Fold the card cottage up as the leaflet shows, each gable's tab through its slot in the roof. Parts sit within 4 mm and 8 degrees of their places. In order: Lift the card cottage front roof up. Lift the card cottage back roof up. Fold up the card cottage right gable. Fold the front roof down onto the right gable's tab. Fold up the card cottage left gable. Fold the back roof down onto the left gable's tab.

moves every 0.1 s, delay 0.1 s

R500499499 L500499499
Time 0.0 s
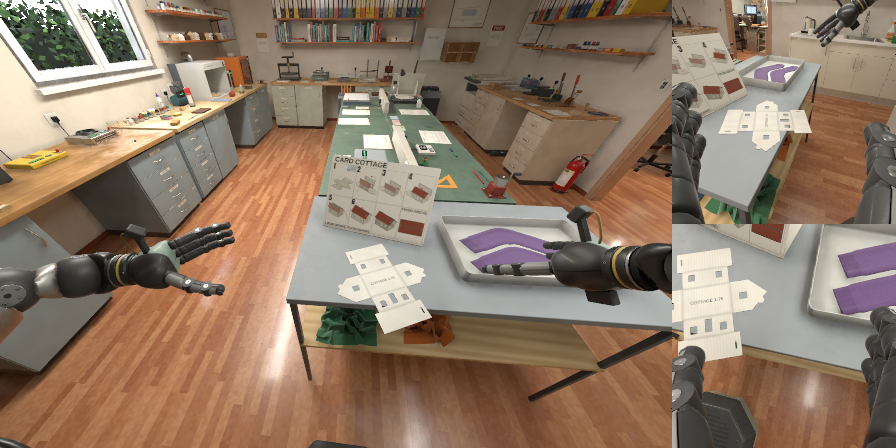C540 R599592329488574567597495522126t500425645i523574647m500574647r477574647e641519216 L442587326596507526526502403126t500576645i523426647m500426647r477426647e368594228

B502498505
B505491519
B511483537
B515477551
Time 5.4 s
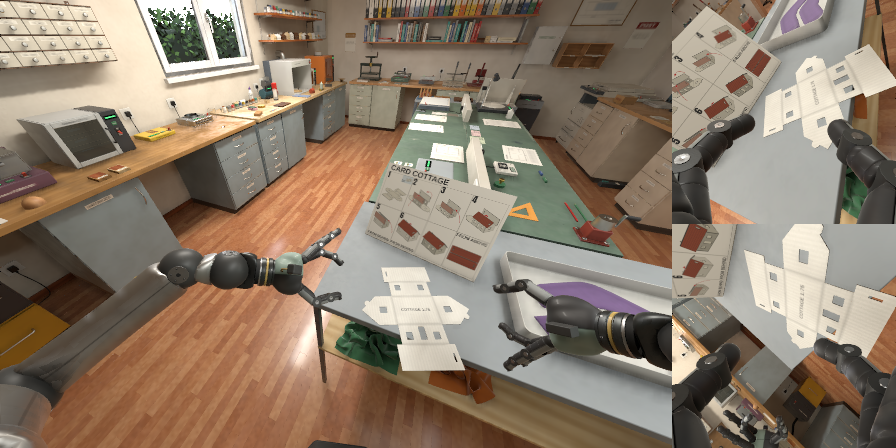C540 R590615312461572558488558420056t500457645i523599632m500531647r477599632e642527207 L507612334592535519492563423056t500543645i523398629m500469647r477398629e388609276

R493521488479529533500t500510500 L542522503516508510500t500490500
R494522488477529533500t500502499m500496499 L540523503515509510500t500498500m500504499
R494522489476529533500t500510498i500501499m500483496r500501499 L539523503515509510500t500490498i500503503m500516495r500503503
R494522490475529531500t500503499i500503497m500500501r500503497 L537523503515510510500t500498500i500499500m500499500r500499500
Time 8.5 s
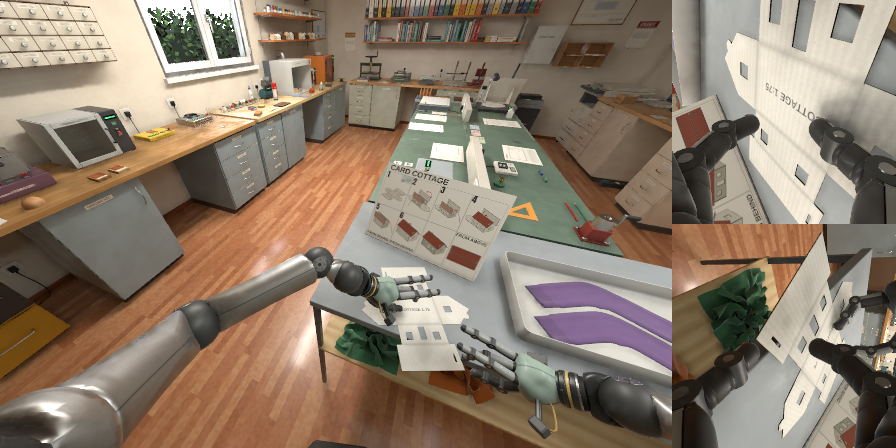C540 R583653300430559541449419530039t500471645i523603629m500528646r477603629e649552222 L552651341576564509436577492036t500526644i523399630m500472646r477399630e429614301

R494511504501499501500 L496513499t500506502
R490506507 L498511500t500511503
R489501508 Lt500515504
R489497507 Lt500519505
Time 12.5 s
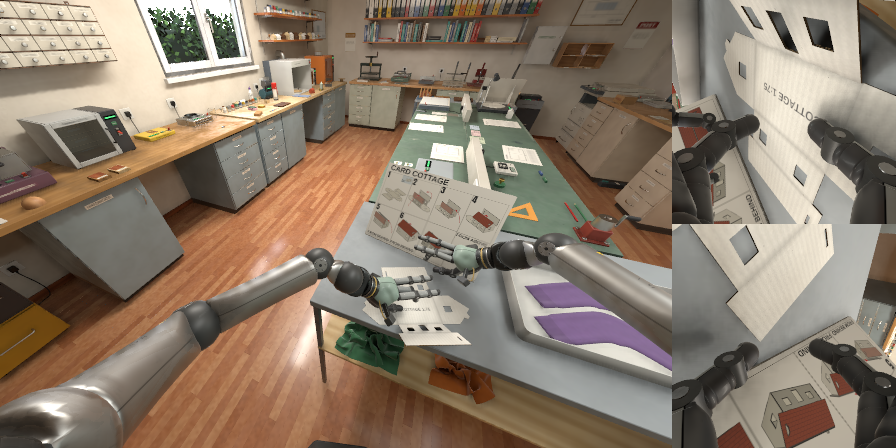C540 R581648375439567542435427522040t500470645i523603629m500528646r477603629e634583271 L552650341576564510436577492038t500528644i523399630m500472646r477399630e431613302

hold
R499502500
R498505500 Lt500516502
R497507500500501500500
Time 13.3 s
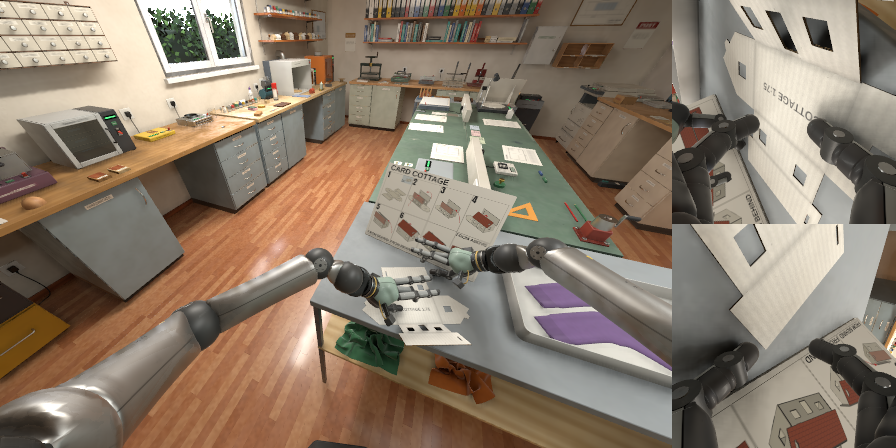C540 R579652376440567543435427523038t500472644i523603629m500528646r477603629e633585272 L552650341576564510436577492038t500528644i523399630m500472646r477399630e431613302

R493503499t500498501
R493502499500500501500t500497501
R494501499500500503500
R496498499500499507500t500495502
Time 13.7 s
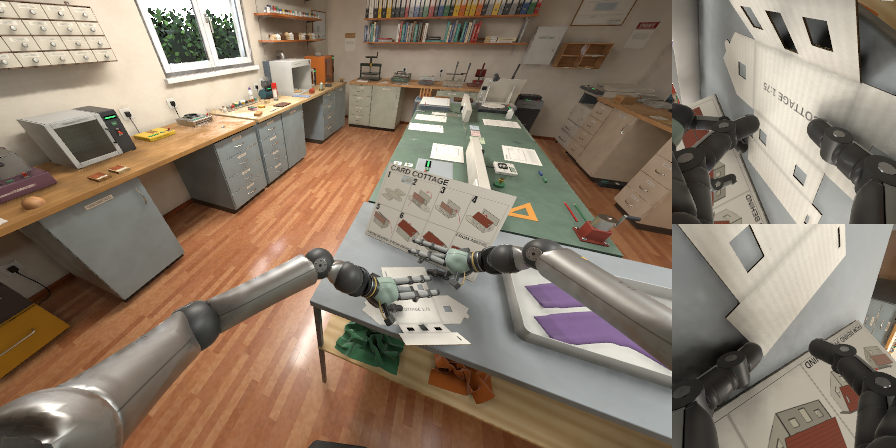C540 R578652376440567543435427523037t500473644i523603629m500528646r477603629e633586272 L552650342576564510436577492038t500528644i523399630m500472646r477399630e431613302

R497495499500499511500
R500493501498499515500t500496501 Lt500516502
R501493501495500518500
R501491501492501519500
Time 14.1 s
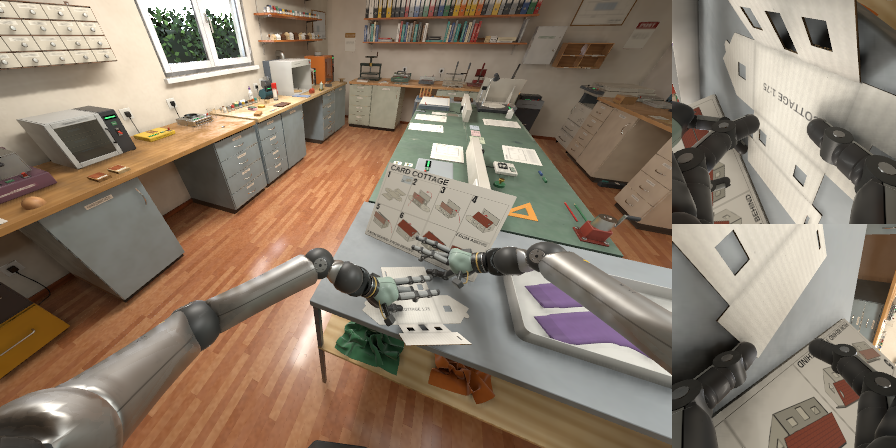C540 R578650376429557541449418524043t500467646i523603629m500528646r477603629e631588273 L552650341576564510436577492038t500528644i523399630m500472646r477399630e430613302

R502490500490501519500t500502500
R501488498490502517500t500503500
R500487496490503516500t500504500
R500484492493503514500
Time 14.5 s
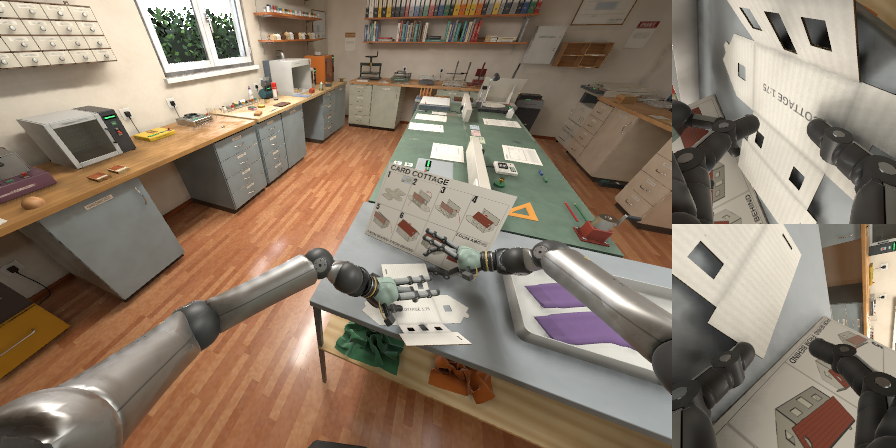C540 R580645376416541536474412539042t500468646i523603629m500528646r477603629e628588277 L552650341576564510436576492038t500528644i523399630m500472646r477399630e430613302

R500483489498503511500t500503499
R500482484502502509500
R500482481506501507500
R500483478510501504500t500501500e515505466
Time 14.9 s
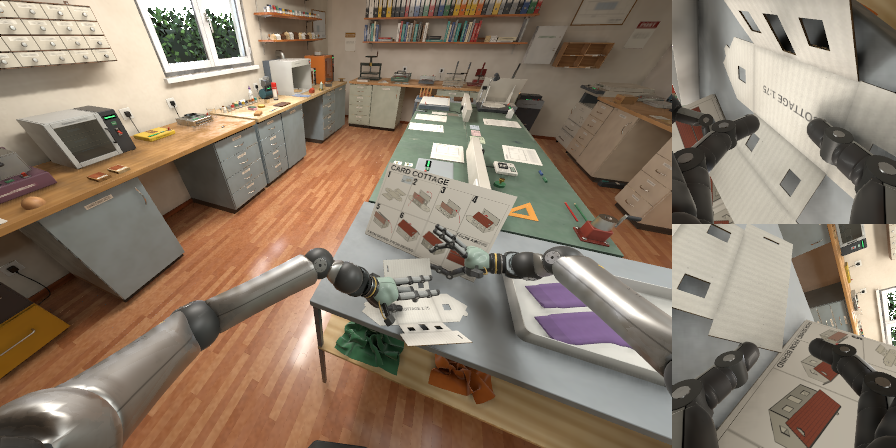C540 R581638372413530539486409540039t500471645i523603629m500528646r477603629e633591267 L552650341576564510436576492038t500528644i523399630m500472646r477399630e430613302

R500484476512501503500
R500487475512500502500
R500490476512500501500 Lt500516502
R499492478511500501500t500501500
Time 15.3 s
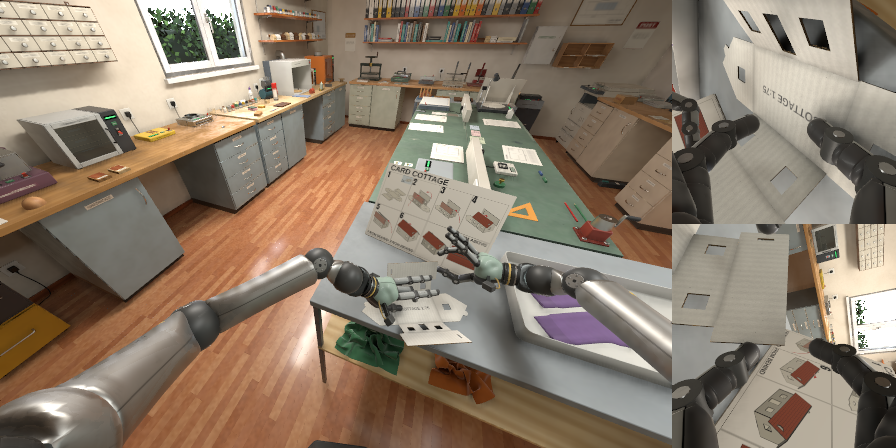C540 R582632361413519545489403521039t500471645i523603629m500528646r477603629e639592252 L552651342576564510436577492038t500528644i523399630m500472646r477399630e430613302

R499495480509499501500t500501500
R502497485507499500500t500500499
R505498489505500500500t500499500
R510499493501500499500t500499500
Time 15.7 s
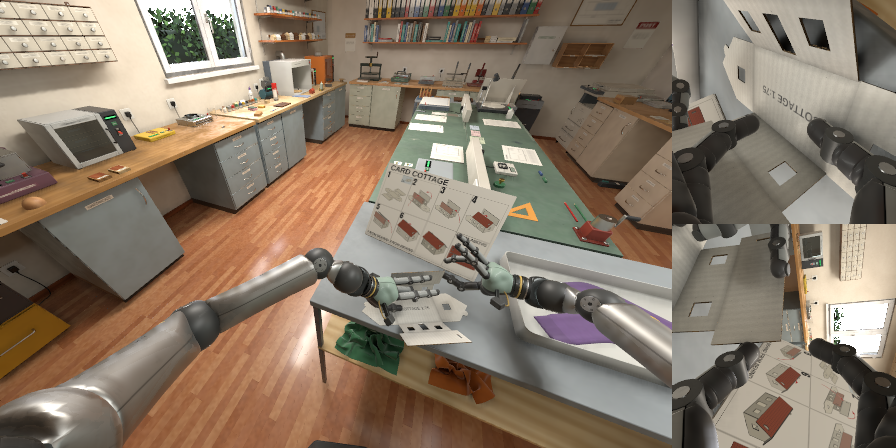C540 R583630355412514546490401511039t500471645i523603629m500528646r477603629e641591245 L552651342576564510436577492038t500528644i523399630m500472646r477399630e430613302

R515502494498498496500 L499508499499499500500
R517506492495496490500 L499508500497497500500
R516511488491494484500 L499508501494495499500
R516513485489492481500 L498508501491493499500
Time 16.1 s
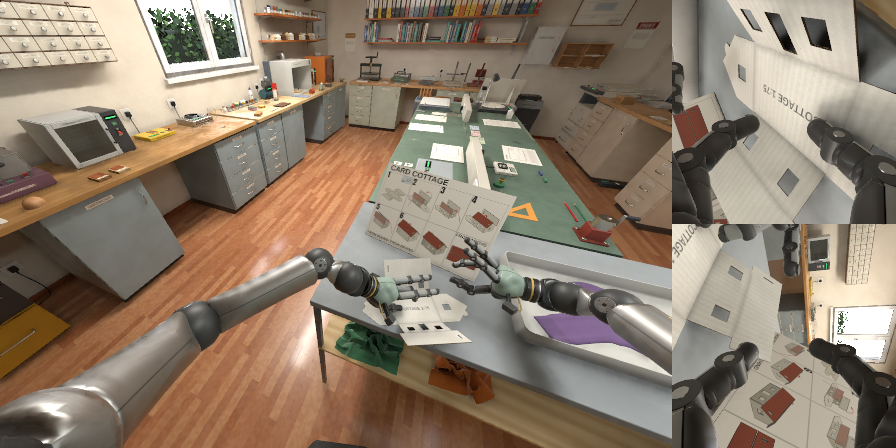C540 R589633351413525542479403515040t500470645i523603629m500528646r477603629e644584247 L552651342576565510437576488038t500528644i523399630m500472646r477399630e431614302

R517515483489492479500 L498508502489491499500
R516516483489492479500 L498508502488490499500
R514517483489492481500 L498508502487490499500t500517502
R511516486492494486500 L497509502488490499500
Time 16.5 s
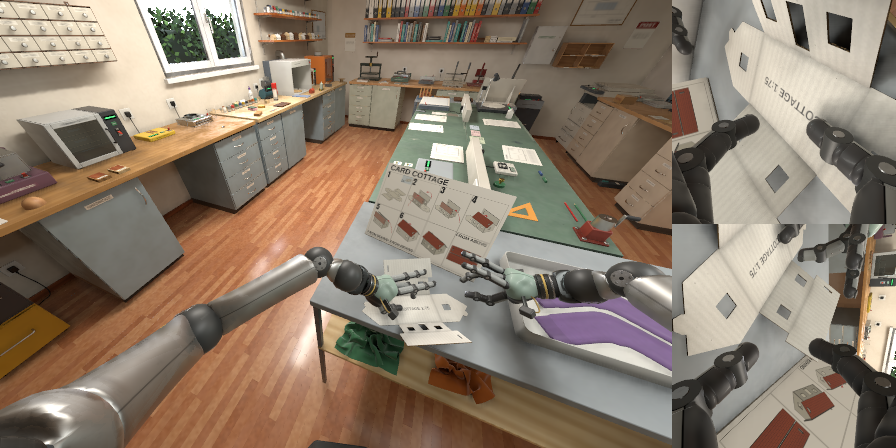C540 R598641343423559524447419525040t500470645i523603629m500528646r477603629e644577253 L552651344576564510442574465037t500528644i523399630m500472646r477399630e432615301

R509516490494496490500 L497509502488490499500
R506514493 L497509501490492499500
R503510496499499498500 L498509500492494500500t500518503
R501506498 L498509499496496500500
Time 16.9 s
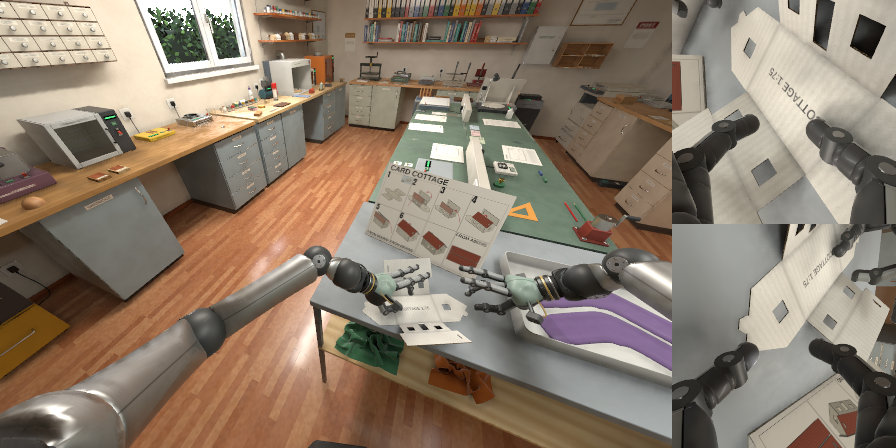C540 R601647340427566518439426527040t500470645i523603629m500528646r477603629e643577255 L551651345576564509449569449037t500527644i523399630m500472646r477399630e433617299

Lt500519503
L498508498
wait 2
Lt500519503
hold
R499499500
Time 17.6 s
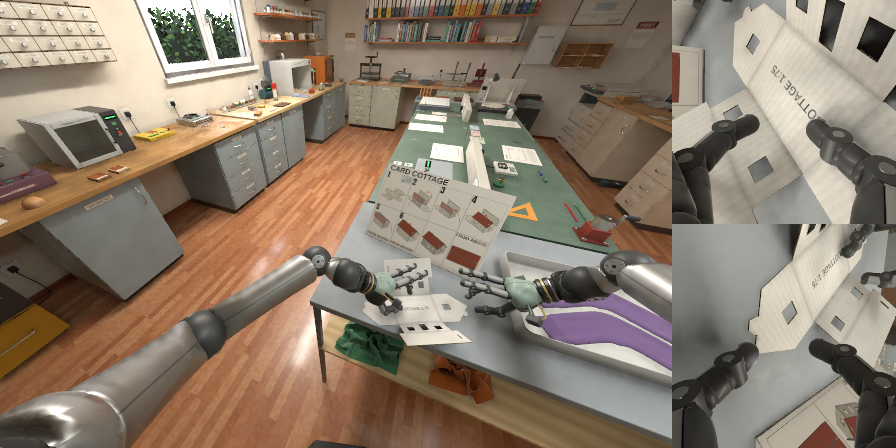C540 R602648340428567518438426527040t500470645i523603629m500528646r477603629e643577256 L551651345577564510450568447037t500528644i523399630m500472646r477399630e433617299

Lt500519503
L498509498
Lt500520503
hold
R499500501
R499500503500498500500
R498501504500497500500
R497502504500497500500
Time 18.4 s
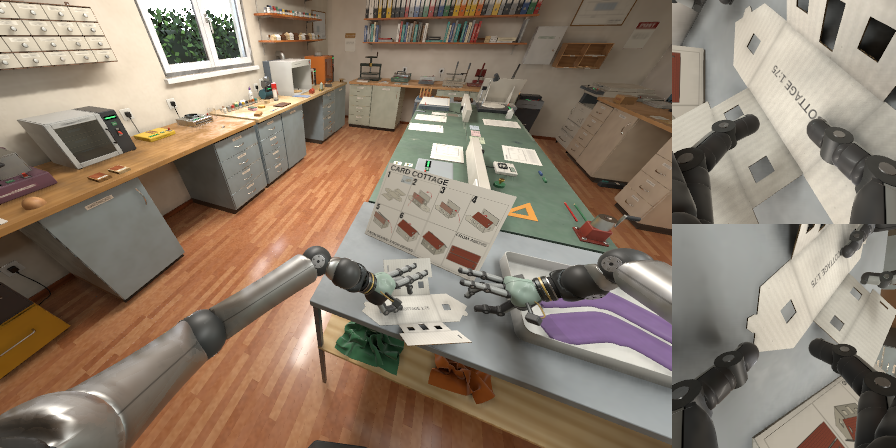C540 R601648341427567516438426525040t500470645i523603629m500528646r477603629e642577259 L551651345577564510450568447038t500528644i523399630m500472646r477399630e433617299

R496505503
R496507501500499500500
R495508499
R494508499
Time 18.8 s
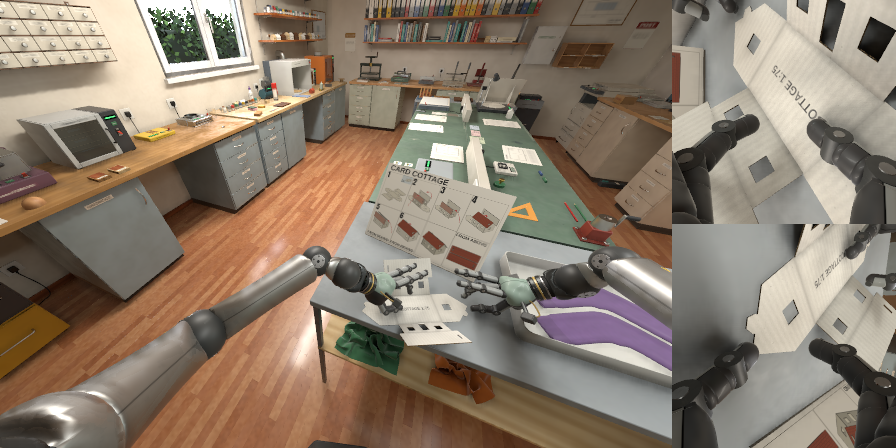C540 R600651342427567514437426524040t500470645i523603629m500528646r477603629e641579261 L551651345577564510450568447038t500528644i523399630m500472646r477399630e433617299

R494506499
R493503499
R492502499
R492501499500500501500t500496501
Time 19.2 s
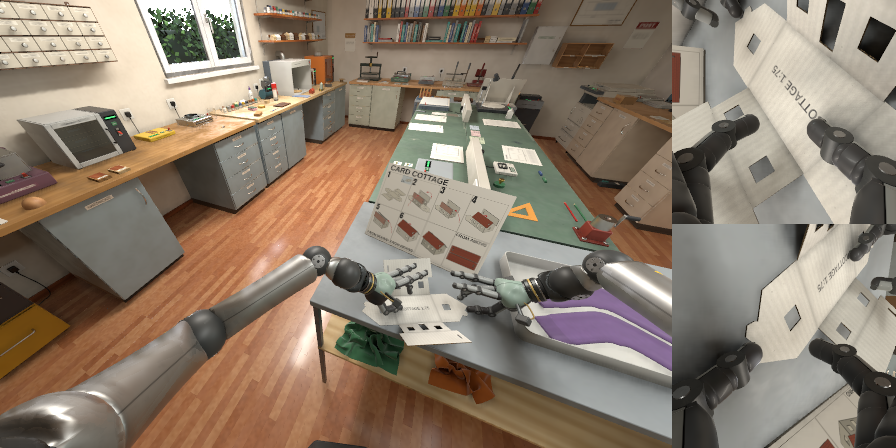C540 R598653342427567515437426524037t500473644i523603629m500528646r477603629e641580260 L551651345577564510450568447038t500528644i523399630m500472646r477399630e433617299

R493500499501500503500
R494498498502500505500t500496502
R495495498504500507500
R496493497505500508500
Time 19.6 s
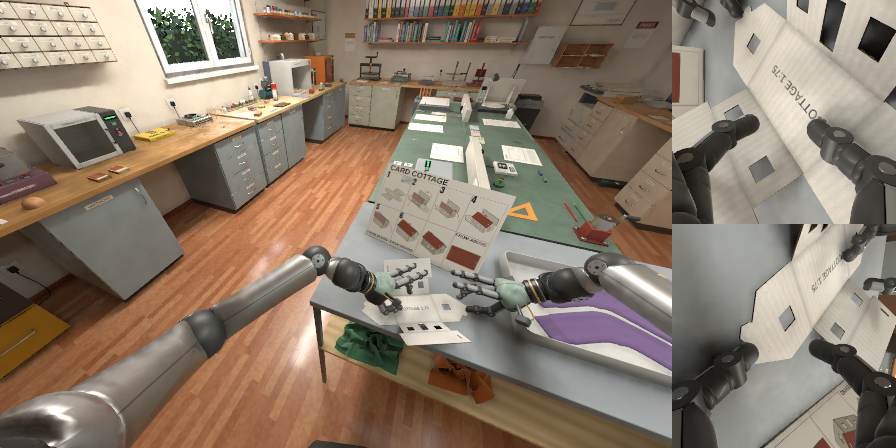C540 R597651342423561518442421521043t500467646i523603629m500528646r477603629e641580258 L551651345576564510450568447038t500528644i523399630m500472646r477399630e433617299

R496491497506500508500
R496488497506500507500
R494486498505500506500t500505499 Lt500519503
R491485498t500507499
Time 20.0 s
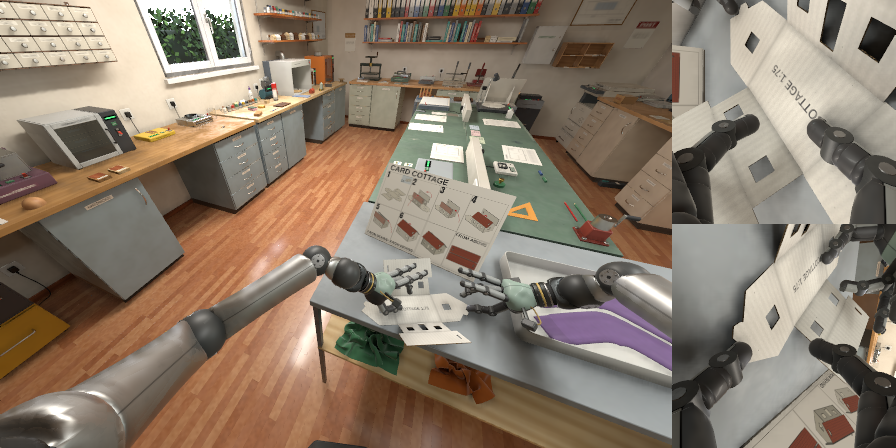C540 R597646341419554522448416515046t500464646i523603629m500528646r477603629e643579254 L551651345576564510450568447038t500528644i523399630m500472646r477399630e433617299

R488484499501500501500t500508499
R485484499500500499500t500509499
R482485499499500498500t500509499
R479486499498499497500
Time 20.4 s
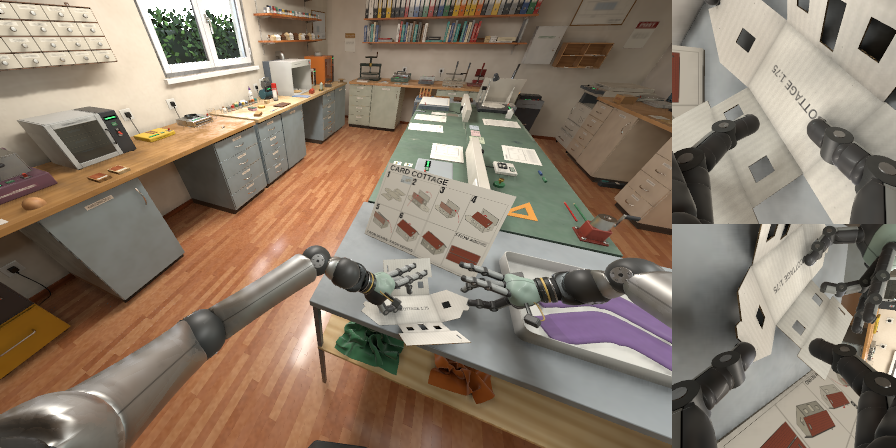C540 R594639341421557523445418515039t500471645i523603629m500528646r477603629e644577251 L551651345576564510450568447038t500528644i523399630m500472646r477399630e433617299

R479488499498499497500t500504500
R481491500498500497500
R486493499499500497500t500497501
R492494499499500498500t500495501
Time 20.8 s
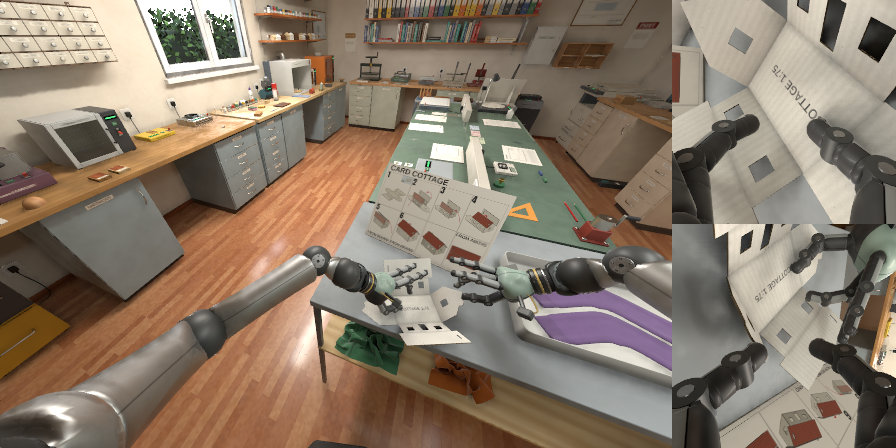C540 R588635340424562521440422516033t500477644i523603629m500528646r477603629e645575251 L551651345577564510450568447038t500528644i523399630m500472646r477399630e433617299

R499495500t500494502
R505494500500500500500t500494502
R509493500t500495501
R509494500
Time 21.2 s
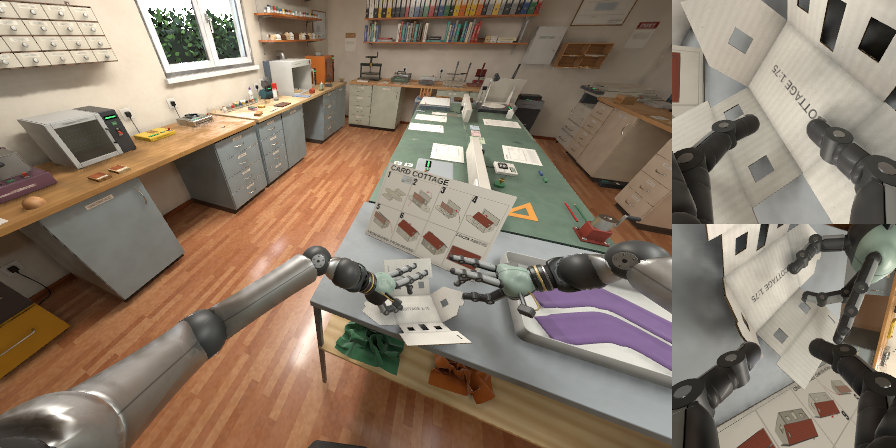C540 R590633340425563521440422517039t500471645i523603629m500528646r477603629e646574250 L551651345576564510450568447038t500528644i523399630m500472646r477399630e433617299

R506497500t500499500 Lt500519502
hold
R500499500
hold
hold
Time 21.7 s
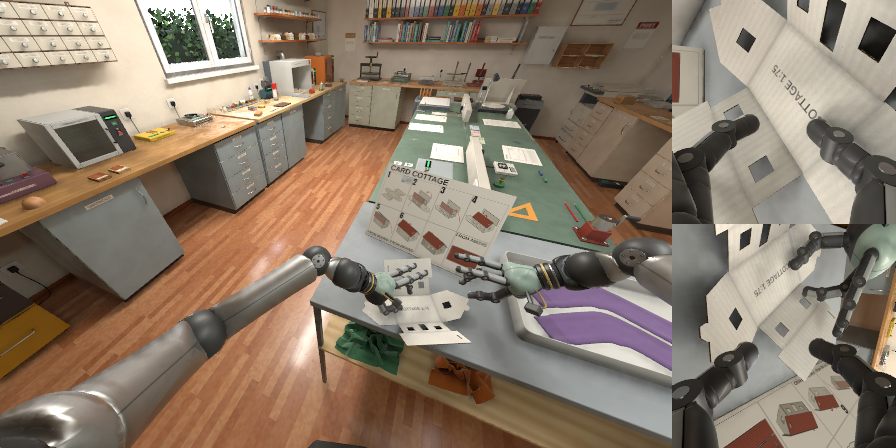C540 R591632341425563521440422517040t500470645i523603629m500528646r477603629e646574251 L551651345576564510450568447038t500528644i523399630m500472646r477399630e433617299

R501500497503495499500t500497499m500503500
R503501494507489498500t500494499m500507500
R505501492510484498500t500491500m500510500
R506502491512481498500t500489500m500511500
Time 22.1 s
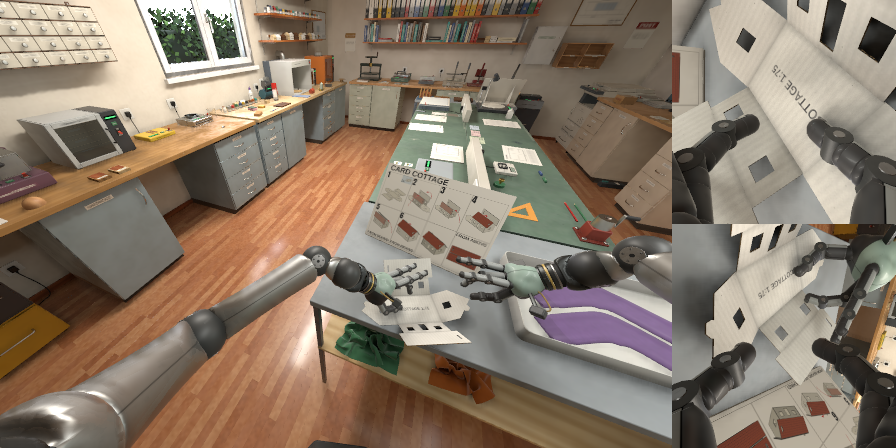C540 R593632339423562516437422501050t500465645i523603629m500533646r477603629e645573253 L551651345576564510450568447038t500528644i523399630m500472646r477399630e433617299

R508502490514479497500t500488500m500512500e498495516
R509503490514478497500t500487500m500512500e497489517 Le499499501
R509504490513479497500t500487500m500512500e497488519
R508506491513479497500t500491500e496488520
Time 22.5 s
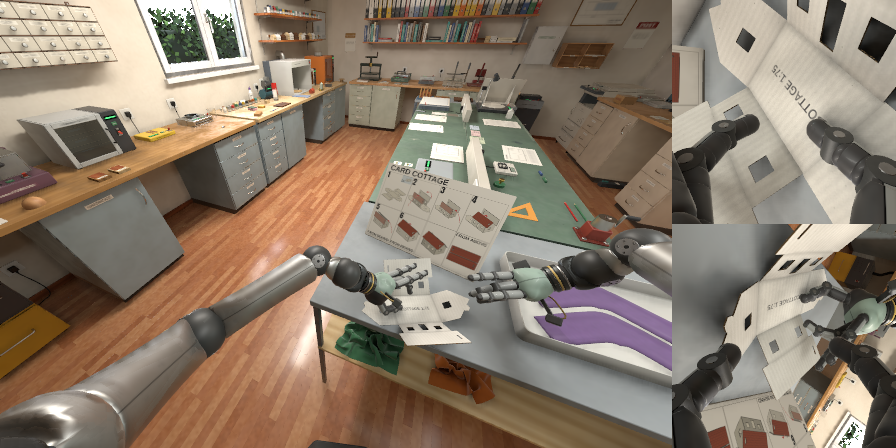C540 R597634334422563504440428465078t500452645i523603629m500548647r477603629e644570259 L551651345576564510450568447037t500528644i523399630m500472646r477399630e433616300

R507511491513480497500e496488518
R505516492512480497500e493490519
R503521493512481497500e493492519
R502522494512482497500e493493516
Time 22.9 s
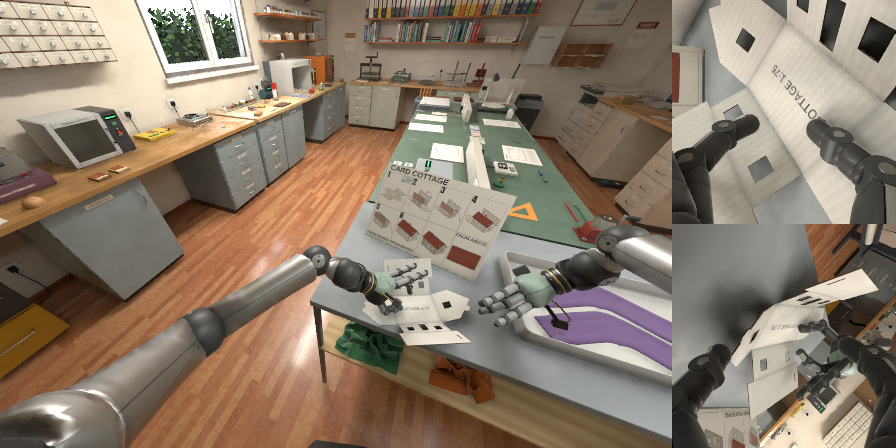C540 R600640331425565494453439436087t500447645i523603629m500552647r477603629e642565266 L551651345576564510450568447037t500527644i523399630m500472646r477399630e433616300

R501522493511483497500e494494515
R499521494511484496500
R494517495512485494500
R489511494511487492500
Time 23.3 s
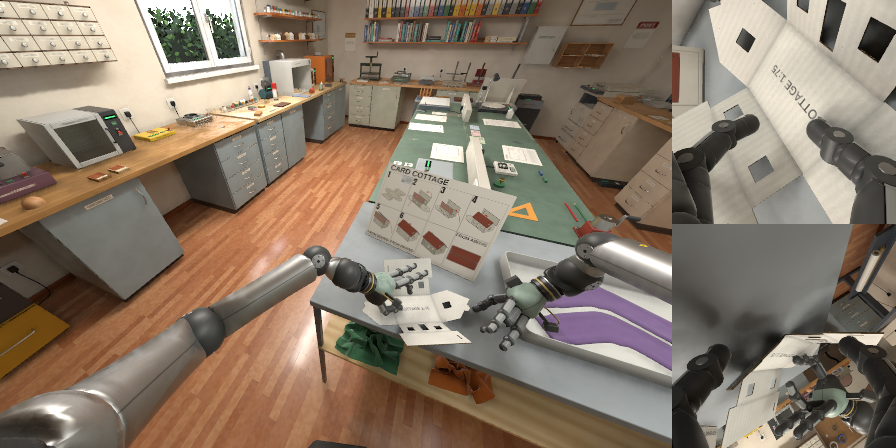C540 R600650328431571488469455416087t500447645i523603629m500552647r477603629e640564269 L551651345576564510450568447037t500528644i523399630m500472646r477399630e433616300

R486506494512490492500 Lt500520503
R485503495513492492500
R486501495515495494500
R488499496518498497500
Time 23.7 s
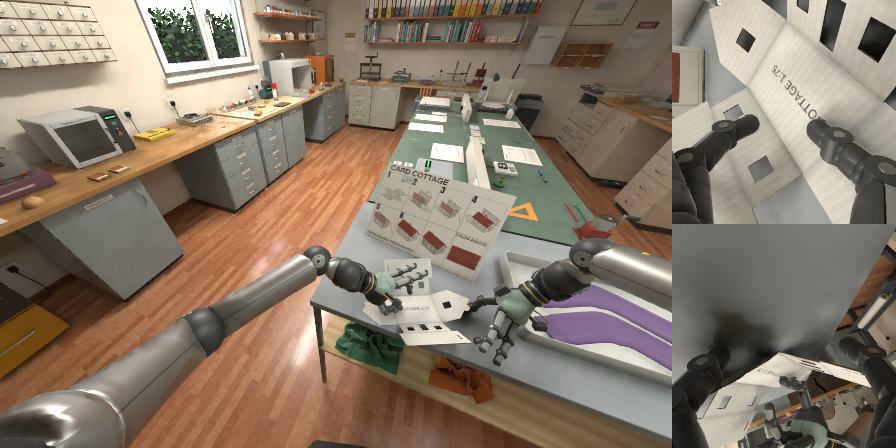C540 R594652326440580497476479405088t500447645i523603629m500552647r477603629e644563260 L551651345576564510450568447038t500528644i523399630m500472646r477399630e433616300

R489497495518500499500
R489495496517502501500
R488494497513504503500
R487493498508507505500
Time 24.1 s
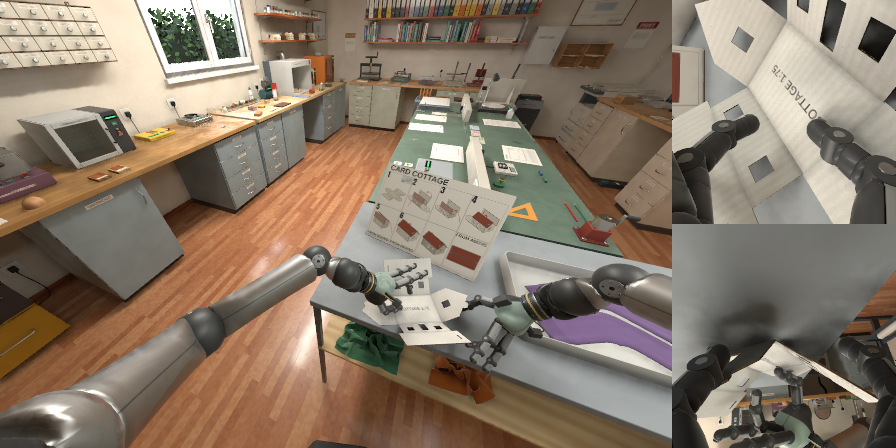C540 R589650325439578515474498403088t500447645i523603629m500552647r477603629e648562246 L551651345576564510450568447038t500528644i523399630m500472646r477399630e433616300

R486491500503509507500
R487489501499509509500
R489489503495509511500
R490490506494508512500
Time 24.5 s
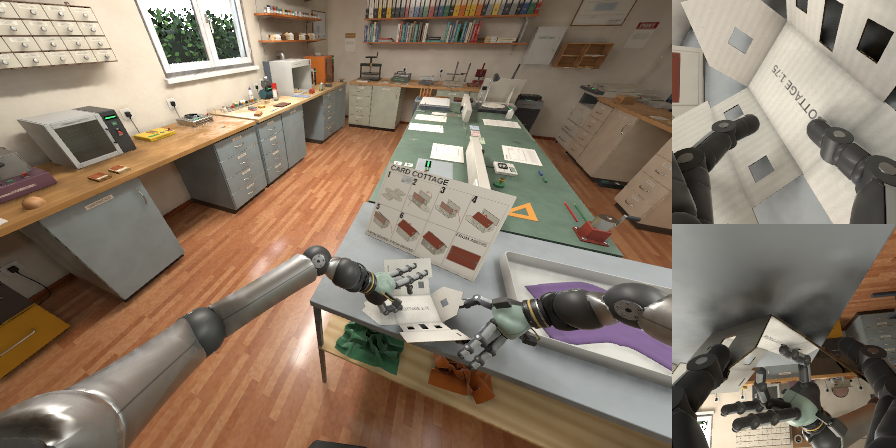C540 R583645326431569523460491409088t500447645i523603629m500552647r477603629e649562241 L551651345576564510450568447038t500528644i523399630m500472646r477399630e433616300

R490491508494508512500
R490492509495508511500
R489493511496508510500
R489494512497507509500
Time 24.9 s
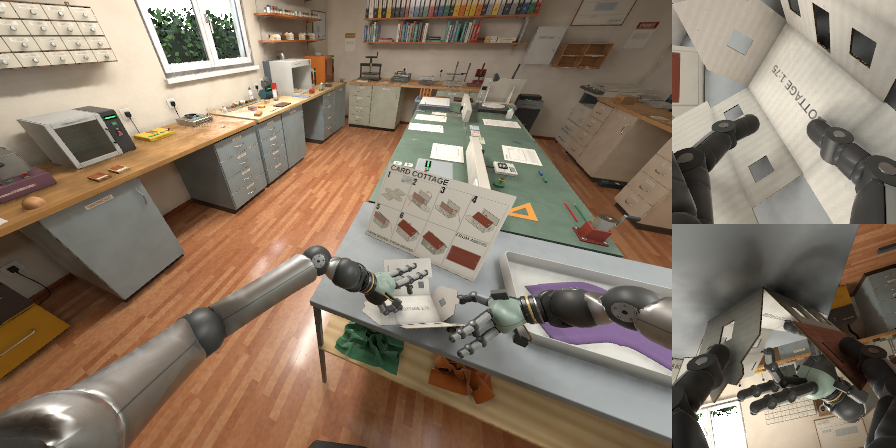C540 R580642329425560526453479414088t500447645i523603629m500552647r477603629e649563242 L551651345576564510450568447038t500528644i523399630m500472646r477399630e433616300

R490495512495507508500
R491495512493507508500
R491497511492507507500
R492498510492509506500
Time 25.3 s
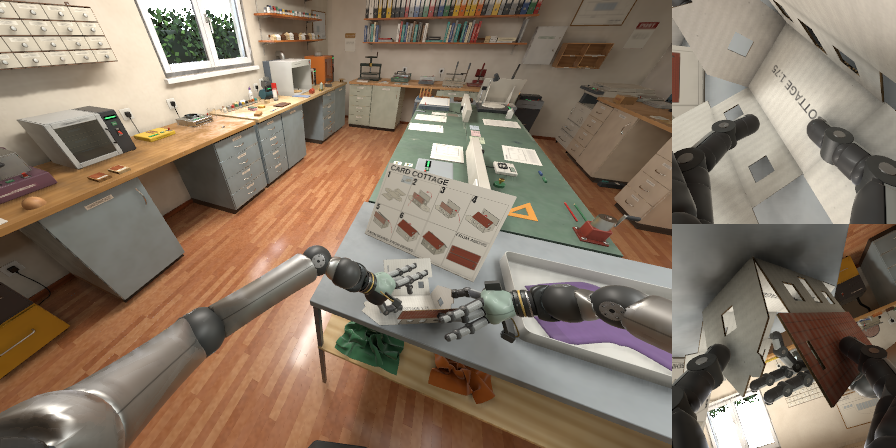C540 R576641334421554529448465423088t500446645i523603629m500552647r477603629e648565245 L551651345576564510450568447038t500528644i523399630m500472646r477399630e433616300

R492499509493510505500t500499499
R493500508494510504500m500499500
R494500506495508503500
R494500504497506501500
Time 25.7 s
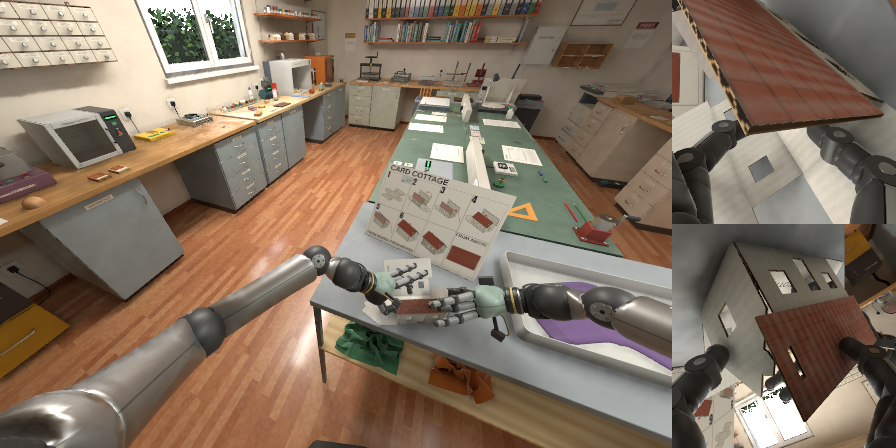C540 R573641338422553534440454435089t500446644i523603629m500552646r477603629e648566246 L551651345576564510450568447038t500528644i523399630m500472646r477399630e433616300

R495500502498504500500
R496501502
R496501502499501500500t500502501
R497500501
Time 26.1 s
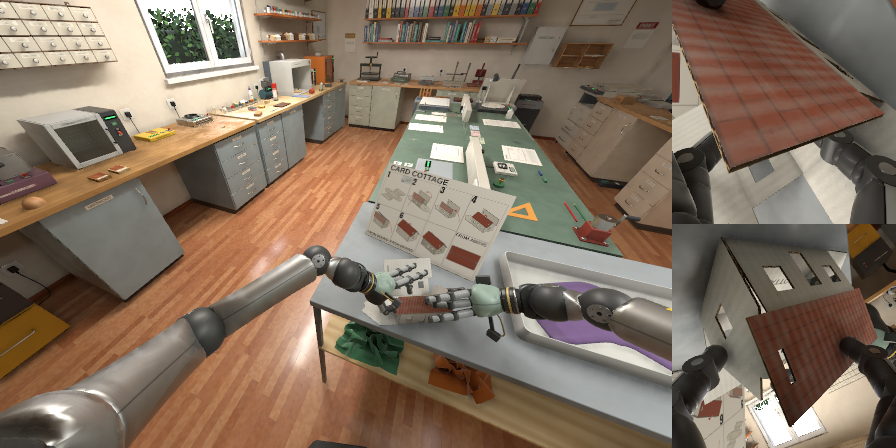C540 R572641339424554536437453438090t500444644i523603629m500553646r477603629e648566246 L551651345576564510450568447038t500528644i523399630m500472646r477399630e432616300

hold
Rt500503501
R497500500
R496500500t500504501
R495500500500499501500m500498501
R493500500t500504501
R492500500
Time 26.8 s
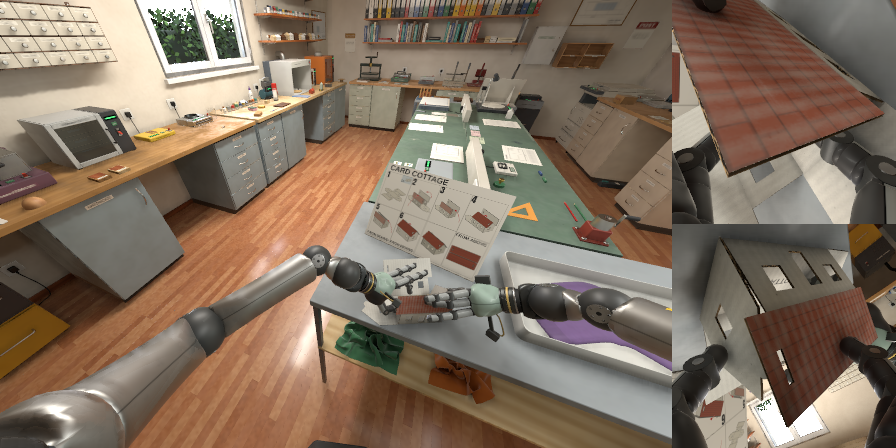C540 R572641339424554536437452439090t500444645i523603629m500553647r477603629e648566246 L551651345576564510450568447038t500528644i523399630m500472646r477399630e432616300

R491500500t500505501
R491501501499500500500i500499501m500495500r500499501
R492501501499502500500t500508500i500496504m500490500r500496504
R492501502499503499500i500494505m500491500r500494505
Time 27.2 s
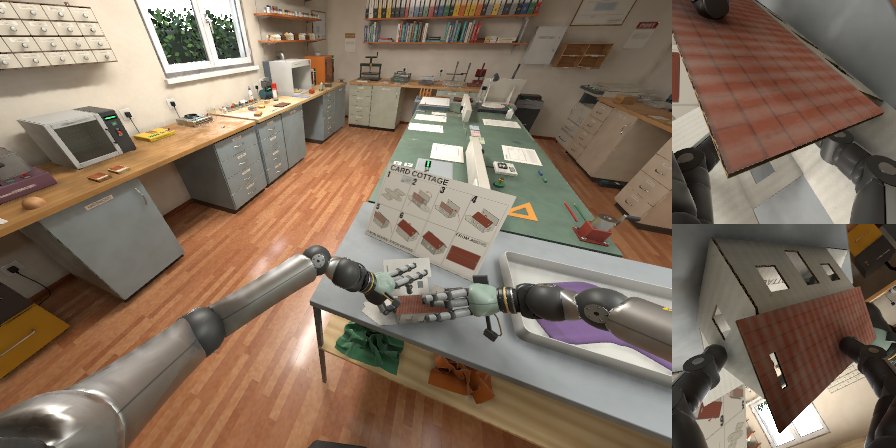C540 R570641339425554537436452440089t500444645i523602629m500551647r477602629e647566247 L551651346576564510450568447038t500528644i523399630m500472646r477399630e432616300

R492502503498504499500t500508501i500494505m500494501r500494505
R492502503498504499500t500507501i500494505m500497501r500494505
R492503503499505497500t500505501i500494505m500500501r500494505
R493504503499505496500t500504501i500496503m500502500r500496503
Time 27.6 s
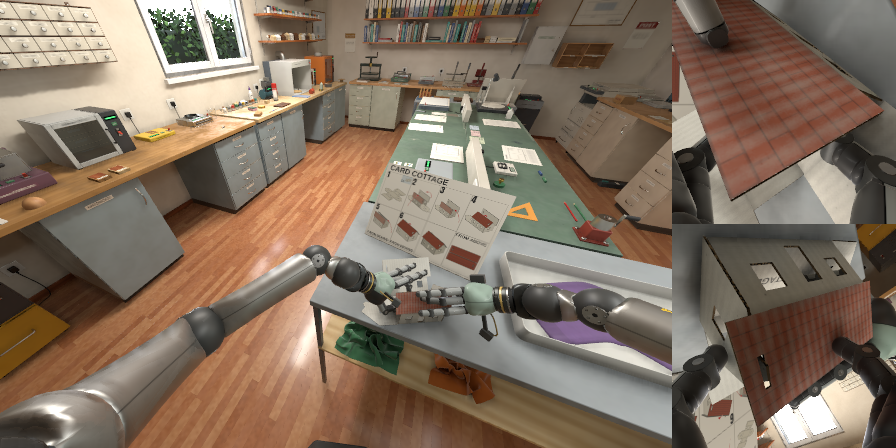C540 R569641341430557542430453446083t500445645i523596635m500547647r477596635e648566246 L551651346576564510450568447038t500528644i523399630m500472646r477399630e432616300

R495504502500504497500t500502501i500501499m500503500r500501499
R497504502500503497500i500504497r500504497
R498505501500502497500t500502500i500506495m500501500r500507495 L499509497499500501500
R499504501500501498500t500501500i500506495r500506495
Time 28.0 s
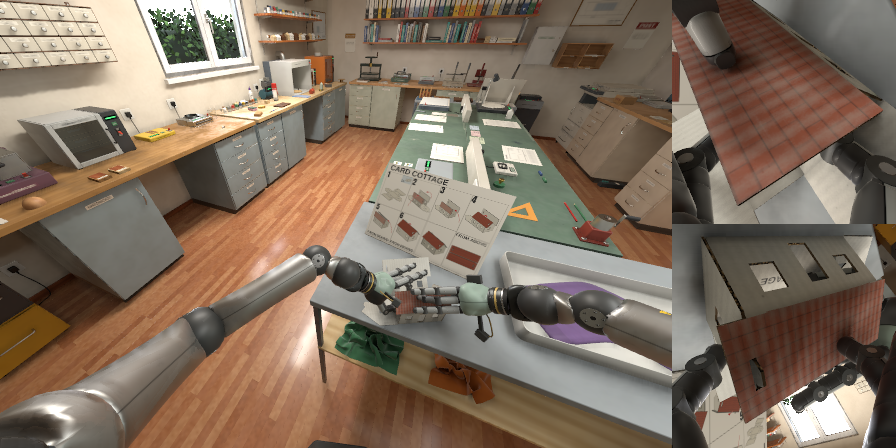C540 R569642342436561547424457451088t500446645i523594637m500551647r477594637e648566246 L551651346576564510450568447037t500528644i523399630m500472646r477399630e433616300

Ri500505496r500505496
Ri500506495
Rr500504496
hold
